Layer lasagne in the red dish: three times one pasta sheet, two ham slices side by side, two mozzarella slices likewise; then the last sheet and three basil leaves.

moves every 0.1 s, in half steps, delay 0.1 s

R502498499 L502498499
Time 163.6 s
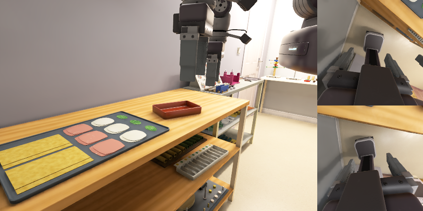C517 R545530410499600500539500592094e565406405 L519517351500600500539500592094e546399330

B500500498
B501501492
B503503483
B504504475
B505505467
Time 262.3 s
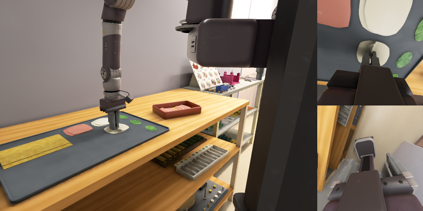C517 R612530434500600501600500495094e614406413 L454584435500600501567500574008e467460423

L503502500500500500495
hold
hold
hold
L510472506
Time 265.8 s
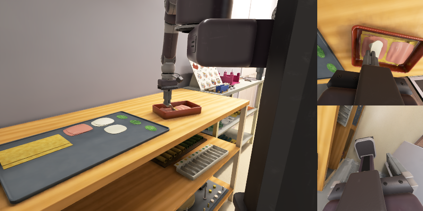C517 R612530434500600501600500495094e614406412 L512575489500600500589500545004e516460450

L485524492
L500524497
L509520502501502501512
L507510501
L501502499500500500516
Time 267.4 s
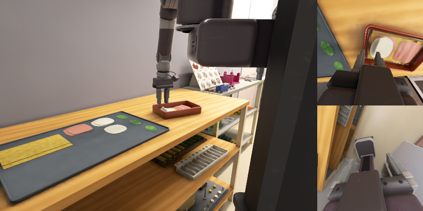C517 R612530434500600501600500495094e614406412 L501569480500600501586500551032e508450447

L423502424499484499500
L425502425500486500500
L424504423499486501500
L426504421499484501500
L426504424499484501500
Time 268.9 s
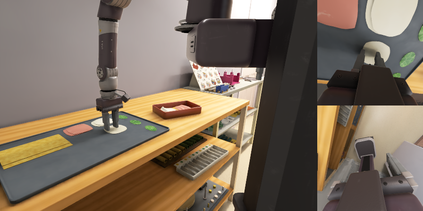C517 R611530434500600501600500495094e615407412 L452584432500600500567500574032e465459420

hold
L501506496
L501512496
L501508496
L501502499
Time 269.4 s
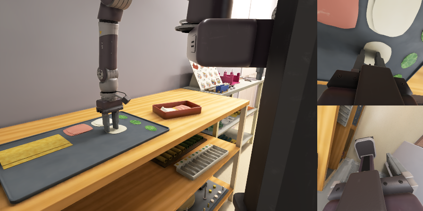C517 R612530434500600501600500495094e614407412 L452585432500600500567500574032e465460420

hold
hold
L501502499500500500490
L503502500500500500490
L503502500500500500490
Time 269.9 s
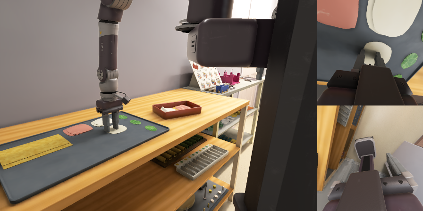C517 R612530434500600501600500495094e614407412 L452585432500600500567500574022e465460420

L504502501500500500490
L504502501500500500491
L504502501500500500494
hold
hold
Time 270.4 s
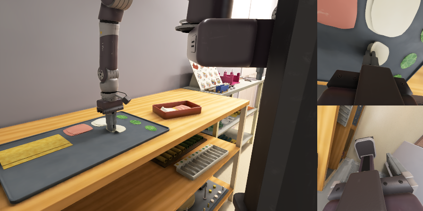C517 R612530434500600501600500495094e614407412 L452585432500600500567500574004e466460421

hold
L512474505
L521446513
L533428523
L549424532501502499500
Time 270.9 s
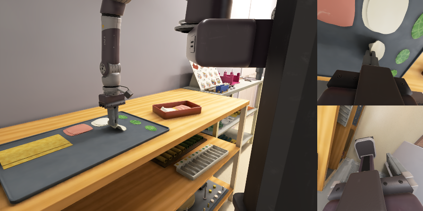C517 R611530434500600501600500495094e614407412 L457574437500600501567500574004e469451423

L564438546501506499500
L574456555499510499500
L577474560499512499500
L580484563500512500500
L583488563501512499500
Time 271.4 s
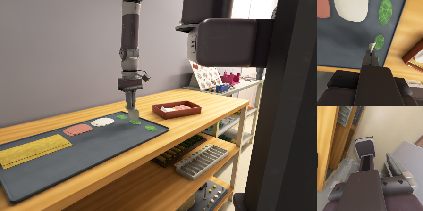C517 R612530434500600501600500495094e614407412 L475565451500600500573500568004e486441434

L583490563501512499500
L583490563501512499500
L583490563500512500500
L582490564500512500500
L583490563501512499500
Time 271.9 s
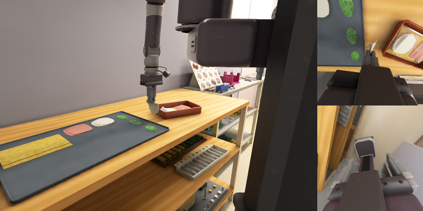C517 R612530434500600501600500495094e614406412 L497563468499600500580501560004e505441443

L583490563501512499500
L582490564501512499500
L583494563501510499500
L582496564501510499500
L582498564501508499500
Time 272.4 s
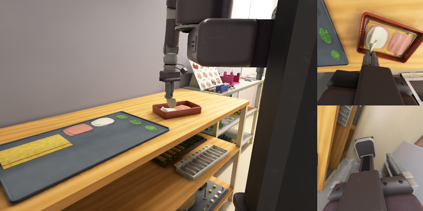C517 R612530434500600501600500495094e614406412 L519562486500600500586500551004e521445448

L583500563501508499500
L583502563501508499500
L579502562501506499500
L565502550501506499500
L549500538
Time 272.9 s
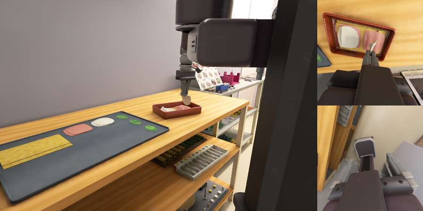C517 R612530434500600501600500495094e614406412 L540562502500600500589500546004e534457451

L527500521501502499500
hold
hold
L500498497
L500500497
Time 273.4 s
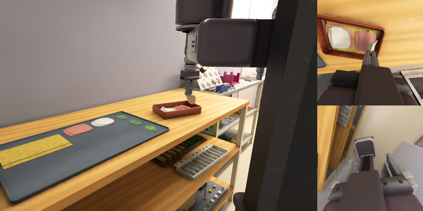C517 R612530434500600501600500495094e614406412 L543563505500600500589500545004e536461451

L491516495
L481536488
L474542485500502500500
L474534485
L472532483
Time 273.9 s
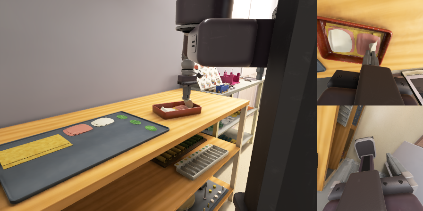C517 R612530434500600501600500495094e614406412 L538572502500600500590500544004e533466451

L472530483
L478528486
L485526490
L497524497
L507520501500500500512
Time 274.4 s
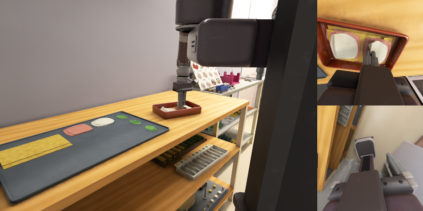C517 R612530434500600501600500495094e614406412 L533579500501600500590500544004e530472451

L508512499
L501502499501500501522
L497498497
L496498496
hold
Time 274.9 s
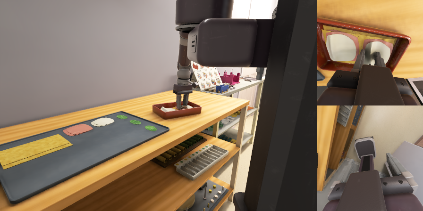C517 R612530434500600501600500495094e614406412 L534581500500600500590500544032e531474451

hold
hold
L500466497
L495436493
L470434474500496500500
L440452453499494499500
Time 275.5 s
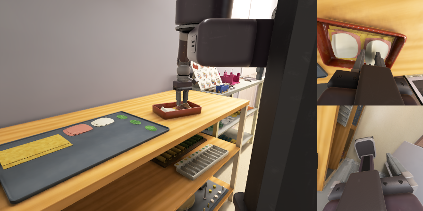C517 R612530434500600501600500495094e614406412 L533573499500600501589500545032e529462451

L421474438499494499500
L412492433500492500500
L411500432499492501500
L412500433499492501500
L411500432499492501500
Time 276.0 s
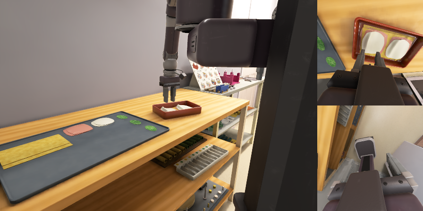C517 R612530434500600501600500495094e614406412 L508568482501600501586499552032e513450448

L412500430499492501500
L412500430499492501500
L412502430500492500500
L412502430500492500500
L412500433499492501500
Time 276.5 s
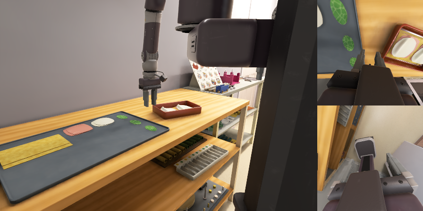C517 R612530434500600501600500495094e614406412 L486569465501600501582499557032e494447440

L412500433499492501500
L414502432499492501500
L412502430499492501500
L412500430499492501500
L414500432499492501500
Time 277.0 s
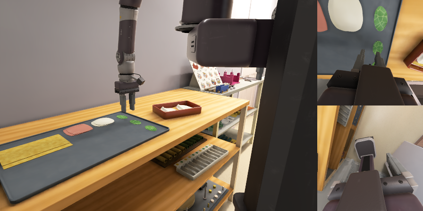C517 R612530434500600501600500495094e614406412 L462570448501600501578499563032e475447427

L411500432499490501500
L409500433499490501500
L411502432499492501500
L414502432500492500500
L411502432501492501500
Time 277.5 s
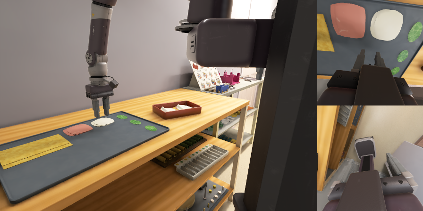C517 R611530434500600501600500495094e615407412 L438570430501600500572499569032e461450411

L411508432499490501500
L415516433499490501500
L418530436
L424542441
L442546454
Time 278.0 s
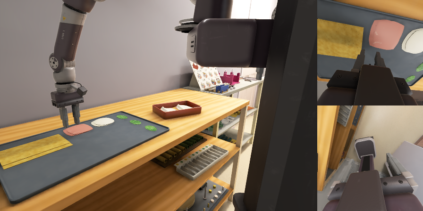C517 R611530434500600501600500495094e615407412 L412577411502600501567498574032e451464397

L461542468
L479526484
hold
hold
hold
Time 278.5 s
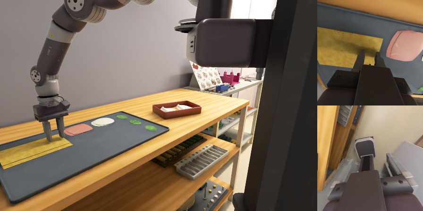C517 R612530434500600501600500495094e615407412 L407583407501600501567499574032e451474394

L501506496
L501512493
L501508496
hold
hold
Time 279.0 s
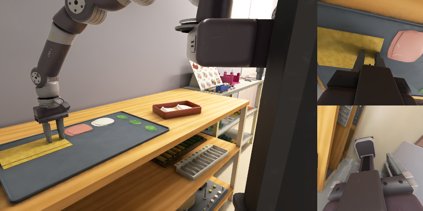C517 R612530434500600501600500495094e615407412 L407585407500600500567499574032e451475393

L503504497500498500500
Re500502500 Le496498502
L504502498500500500500
hold
hold
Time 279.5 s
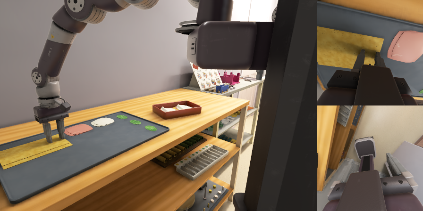C517 R611530434500600501600500495094e614407412 L407585407500600500567500574032e450474394

L503502497500500500490
L501502496500500500490
L501502496500500500491
hold
L503502497500500500490
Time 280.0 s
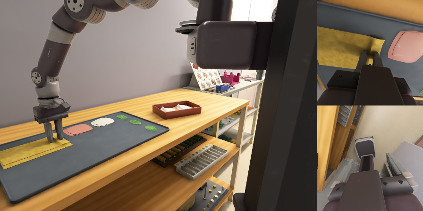C517 R612530434500600501600500495094e614407412 L406585406499600500567500574012e450474393

L503502497500500500495
hold
L501502499
L501502499500500500495
hold
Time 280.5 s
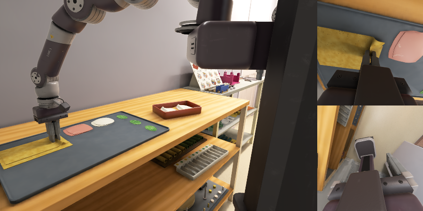C517 R612530434500600501600500495094e615407412 L406585406499600500567500574003e450474393

L503502497
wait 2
L504472498
L506438500
L504410501
L509396502
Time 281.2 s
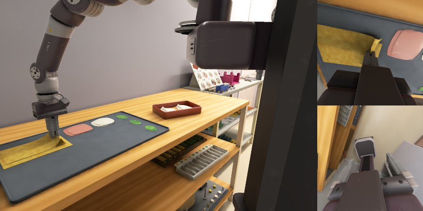C517 R611530434500600501600500495094e615407412 L406574406499600500567501574003e450462394

L510390504500500497500
L510390506
L519396514
L534404525
L555424541499506499500
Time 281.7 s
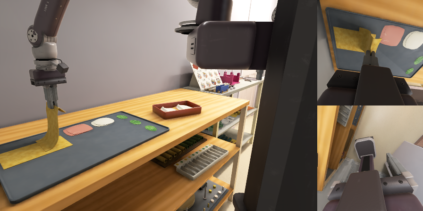C517 R611530434500600501600500495094e615407412 L410548409499600500567500574003e456437395

L571446555499510499500
L582468564501512499500
L583482566501512499500
L586490566500510497500
L586492566501510499500
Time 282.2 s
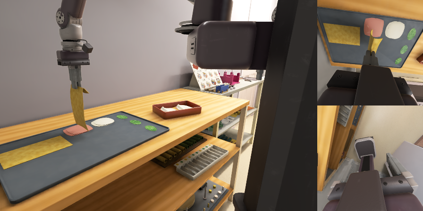C517 R612530434500600501600500495094e614407412 L429538425499600500573501568003e467424406

L586492566501512499500
L586490566501512499500
L588490567501510499500
L586490566501510499500
L586490566501510499500
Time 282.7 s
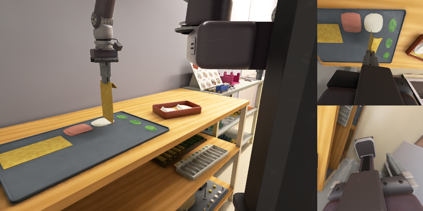C517 R612530434500600501600500495094e614407412 L454536445500600500580500560003e481420418

L585490567501510499500
L585492567500512500500
L588492567500512500500
L588492567501512499500
L586492566501512499500
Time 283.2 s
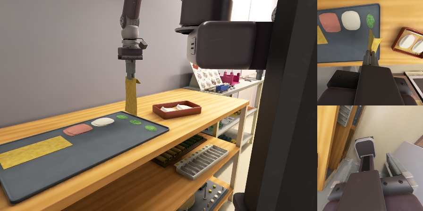C517 R612530434500600501600500495094e614407412 L475535461499600499585501552003e496420429

L586494566501510499500
L586496568501506499500
L585500567501504499500
L582502564501504499500
L570502554501504499500
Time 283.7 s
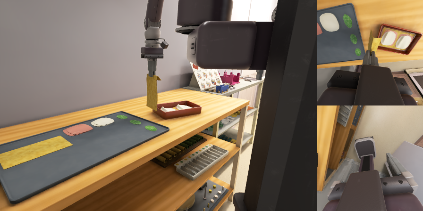C517 R612530434500600501600500495094e614406412 L499535481500600499589501546003e510424438

L553502539501504499500
L531500519
L512498505
hold
hold
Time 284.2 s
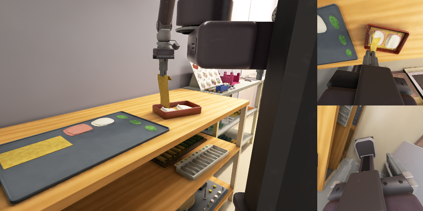C517 R612530434500600501600500495094e614406412 L507535487500600500589500545003e514426440

L503502500
L512522505
L523544510
L539554519
L550556525
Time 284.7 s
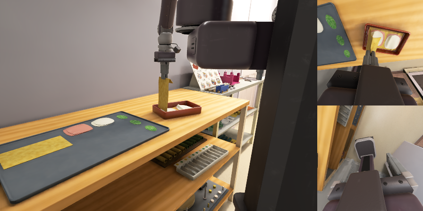C517 R612530434500600501600500495094e614406412 L511544489500600499589500545003e517434444

L558558528
L561558527
L563556529
L561556530
L560558529
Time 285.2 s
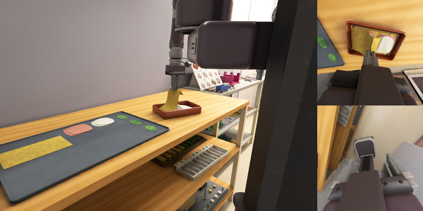C517 R612530434500600501600500495094e614406412 L526558497500600499589500545003e527452450

L560558529
L558556528
L551552524
L529542512
L506534500
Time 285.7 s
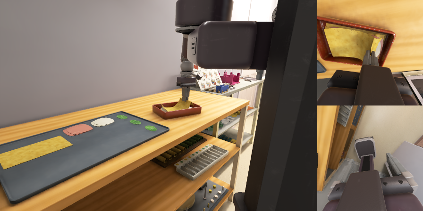C517 R612530434500600501600500495094e614406412 L541575504500600499589500545003e535473451

L491530495
L488528492503500500513
L494516495
L501504499500500500520
L504498501
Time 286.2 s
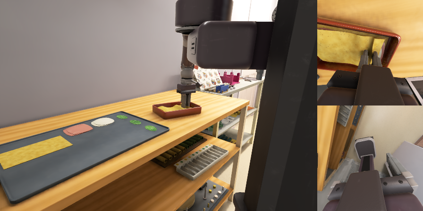C517 R612530434500600501600500495094e614406412 L539581503500600500589500545030e534478450

hold
L501498499
hold
hold
L500466497
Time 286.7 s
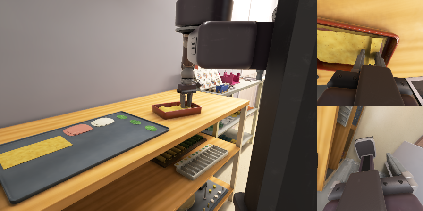C517 R612530434500600501600500495094e614406412 L540581504500600500589500545032e534479450

L494436492
L467434477500498500500
L435452459499494501500
L416472447499492501500
L407490442500492500500
